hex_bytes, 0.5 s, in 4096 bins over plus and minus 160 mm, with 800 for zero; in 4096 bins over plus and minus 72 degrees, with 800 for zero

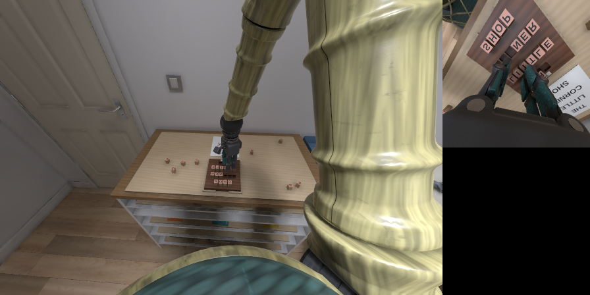R 38 529 487, 0 100 -1, -37 0 93, 30. Head -22 41. Camera 620, 0 66 75, 100 0 0

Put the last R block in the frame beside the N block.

46D9BA7FE807800225BB8800800
